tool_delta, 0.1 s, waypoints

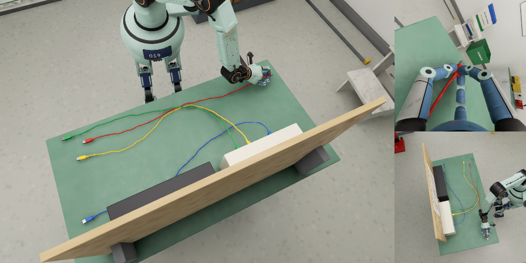R 389 978 767, 81 47 35, 56 -44 -70, 7, tips 0 -15 146, 4 2 145, -12 9 146. Base. Camera 1018, 4 91 42, 100 -4 0

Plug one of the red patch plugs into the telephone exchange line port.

R502501499500500500493t500503499i498498498m503496498 B500500500
